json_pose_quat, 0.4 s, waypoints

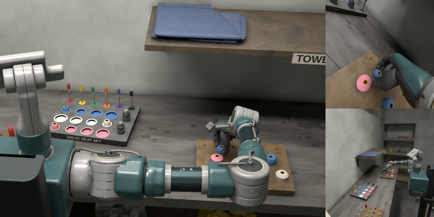R 481 -487 44, 2 1 -100, 96 30 3, 37, tips 15 20 125, 24 72 125, 6 73 126, -10 40 66, -21 39 60. Base. Camera -797 -336 1058, 83 3 -56, 5 -100 2
{"arm": {"position": [0.481, -0.487, 0.044], "rotation": [0.008, 0.593, 0.805, 0.009], "gripper": 0.037, "thumb": [0.015, 0.020, 0.125], "index": [0.024, 0.072, 0.125], "middle": [0.006, 0.073, 0.126], "ring": [-0.010, 0.040, 0.066], "little": [-0.021, 0.039, 0.060]}, "base": [0.000, 0.000, 0.000]}

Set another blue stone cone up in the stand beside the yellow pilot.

{"arm": {"position": [0.481, -0.486, 0.045], "gripper": 0.038, "thumb": [0.015, 0.020, 0.124], "index": [0.024, 0.073, 0.125]}}
